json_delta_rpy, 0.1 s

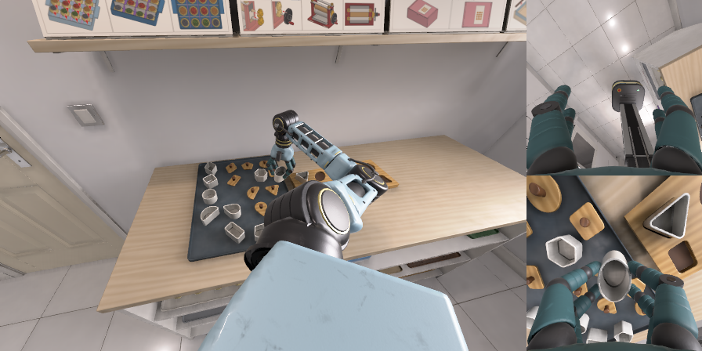R 201 -629 97, 1 0 -100, -100 6 -1, 32, tips 19 -24 131, 19 24 131, -19 25 131, -19 -25 131. L 545 190 312, 0 0 -100, 0 -100 0, 112, tips 19 66 131, 19 -66 131, -19 -66 131, -19 66 131. Base. Head -70 42. Camera 81 -81 579, 25 -70 -67, -94 -34 0

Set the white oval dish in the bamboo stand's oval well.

{"right": {"position": {"x": -19.0, "y": -13.3, "z": 0.8}, "rotation": {"roll": 0.3, "pitch": -0.1, "yaw": -0.3}, "grip": 0.16}}
